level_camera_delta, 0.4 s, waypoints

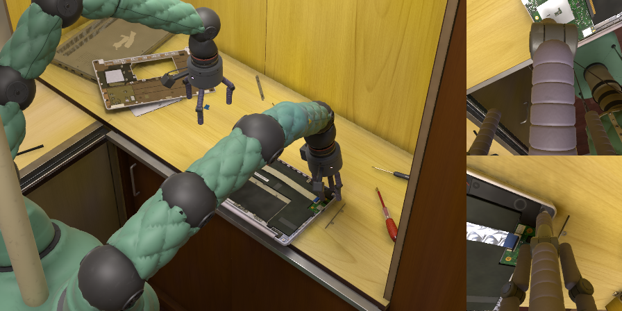R 235 1409 1332, 21 98 -5, 93 -18 32, 33. L -72 1232 1449, 0 100 0, 74 0 -67, 102. Camera 1450, 0 69 72, 100 1 0

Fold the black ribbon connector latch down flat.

R496505503500501500500 L500500500500500500500
